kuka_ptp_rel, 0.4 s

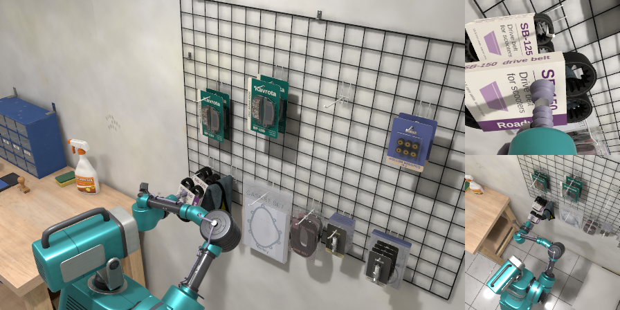R joints 143 4 -89 104 -143 97 18, 461 97 1222, 100 2 -7, 8 -21 97, 0. Torso joints 435. Camera -406 -743 2042, 70 52 -49, 60 -80 0

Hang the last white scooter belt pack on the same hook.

PTP_REL {A1 -0.47, A2 -3.93, A3 0.27, A4 -4.44, A5 -0.55, A6 -0.21, A7 -0.63}
